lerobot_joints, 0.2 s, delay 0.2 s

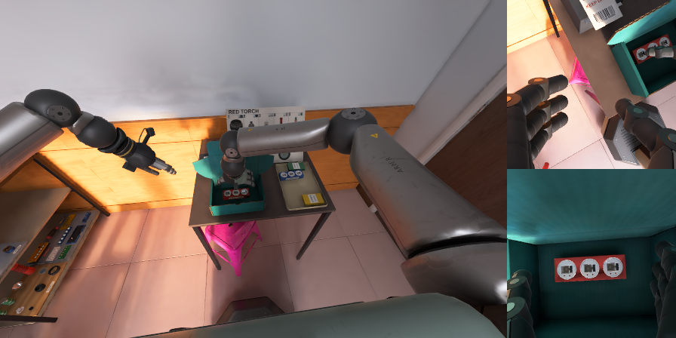R joints 91 9 -106 88 -69 -24 -102, 609 14 912, 44 1 -90, 1 -100 0, 126, tips 0 -75 145, 23 73 147, 0 73 147, -23 74 147. L joints 80 58 -67 102 -81 -2 -168, 594 266 1036, 29 -29 -91, -51 -85 10, 50, tips 0 35 145, 23 -33 147, 0 -33 147, -23 -33 147. Torso joints 761. Base. Camera 135 -6 1488, 68 -8 -73, -12 -99 0
{"right_j1.pos": 91.0, "right_j2.pos": 8.6, "right_j3.pos": -105.6, "right_j4.pos": 88.3, "right_j5.pos": -69.0, "right_j6.pos": -24.2, "right_j7.pos": -101.8, "right_grip.pos": 100, "right_thumb_x.pos": 0.0, "right_thumb_y.pos": -75.4, "right_thumb_z.pos": 145.5, "right_index_x.pos": 23.0, "right_index_y.pos": 73.1, "right_index_z.pos": 147.1, "right_middle_x.pos": 0.0, "right_middle_y.pos": 73.1, "right_middle_z.pos": 146.8, "right_ring_x.pos": -23.0, "right_ring_y.pos": 73.7, "right_ring_z.pos": 146.8, "left_j1.pos": 79.7, "left_j2.pos": 57.8, "left_j3.pos": -67.1, "left_j4.pos": 101.6, "left_j5.pos": -80.6, "left_j6.pos": -1.9, "left_j7.pos": -167.7, "left_grip.pos": 40, "left_thumb_x.pos": 0.0, "left_thumb_y.pos": 35.0, "left_thumb_z.pos": 145.1, "left_index_x.pos": 23.0, "left_index_y.pos": -33.0, "left_index_z.pos": 146.7, "left_middle_x.pos": 0.0, "left_middle_y.pos": -33.1, "left_middle_z.pos": 146.7, "left_ring_x.pos": -23.0, "left_ring_y.pos": -33.1, "left_ring_z.pos": 146.7, "t1.pos": 761.5, "forward.pos": 0.0, "left.pos": 0.0, "turn_left.pos": 0.0}

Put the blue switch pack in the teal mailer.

{"right_j1.pos": 94.6, "right_j2.pos": 21.9, "right_j3.pos": -104.2, "right_j4.pos": 98.8, "right_j5.pos": -70.8, "right_j6.pos": -20.7, "right_j7.pos": -105.4, "right_grip.pos": 100, "right_thumb_x.pos": 0.0, "right_thumb_y.pos": -75.4, "right_thumb_z.pos": 145.6, "right_index_x.pos": 23.0, "right_index_y.pos": 73.9, "right_index_z.pos": 147.1, "right_middle_x.pos": 0.0, "right_middle_y.pos": 73.0, "right_middle_z.pos": 146.9, "right_ring_x.pos": -23.0, "right_ring_y.pos": 73.7, "right_ring_z.pos": 146.8, "left_j1.pos": 79.7, "left_j2.pos": 57.8, "left_j3.pos": -67.1, "left_j4.pos": 101.6, "left_j5.pos": -80.6, "left_j6.pos": -1.9, "left_j7.pos": -167.7, "left_grip.pos": 40, "left_thumb_x.pos": 0.0, "left_thumb_y.pos": 34.8, "left_thumb_z.pos": 145.2, "left_index_x.pos": 23.0, "left_index_y.pos": -32.9, "left_index_z.pos": 146.9, "left_middle_x.pos": 0.0, "left_middle_y.pos": -32.9, "left_middle_z.pos": 146.9, "left_ring_x.pos": -23.0, "left_ring_y.pos": -32.9, "left_ring_z.pos": 146.9, "t1.pos": 761.4, "forward.pos": 0.1, "left.pos": 0.3, "turn_left.pos": 0.0}
